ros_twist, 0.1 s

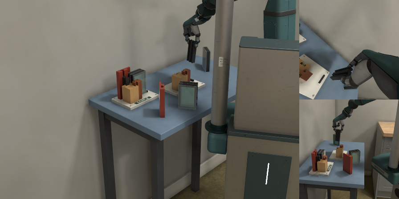R 400 345 183, 10 -6 -99, 60 80 1, 17, tips 16 25 124, 14 69 125, 7 45 63. Base. Camera -1336 50 781, 86 24 -44, 26 -96 -2

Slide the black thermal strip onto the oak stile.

twist: {linear: {x: -0.227, y: 0.097, z: 0.015}, angular: {x: 0.32, y: -0.03, z: 0.25}}
gripper: {position: 0.003}
thumb: {thumb_x: 0.000, thumb_y: 0.000, thumb_z: 0.000}
index: {index_x: 0.000, index_y: 0.000, index_z: 0.000}
middle: {middle_x: 0.000, middle_y: 0.000, middle_z: 0.000}
cmd_vel: {linear: {x: 0.000, y: 0.000}, angular: {z: 0.00}}
